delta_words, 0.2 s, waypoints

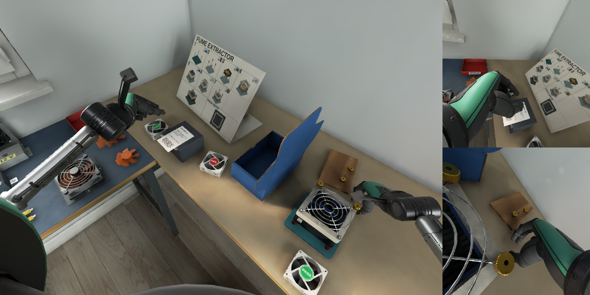R 429 633 313, 0 100 0, 26 0 97, 25, tips 15 27 124, 24 67 126, 6 67 125, -10 40 66, -21 39 59. L -189 404 508, 56 64 52, 68 0 -74, 8, tips 15 -31 124, 15 -63 125, 7 -44 74, -10 -40 66, -21 -39 60. Base. Head 15 48. Camera 651, 0 75 66, 100 0 0

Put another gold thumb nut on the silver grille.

R up 5t500500500i499500500m500500500r500500500l500500500 L right 0 open 1t500501500i500501500m500500500r500500499l500500499 B500500500 E499500
